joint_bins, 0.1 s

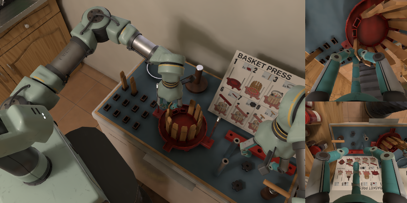R joints 121 46 -97 91 -117 132 102, 487 -286 363, 0 0 -100, 23 97 0, 44, tips 0 -30 146, 26 15 146, -26 15 147. L joints 102 22 -102 101 -110 97 -26, 481 66 171, 0 0 -100, 28 -96 0, 5, tips 0 13 148, 8 -5 147, -7 -5 147. Torso joints 409. Base. Camera 141 -289 990, 31 42 -85, 78 -63 -3

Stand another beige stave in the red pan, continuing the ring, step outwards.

128 128 128 128 128 128 128 79 128 128 128 128 128 128 128 128 128 128 128 128 128 128 128 128 9 128 141 131 134 119 131 121 118 132 128 128 128 128
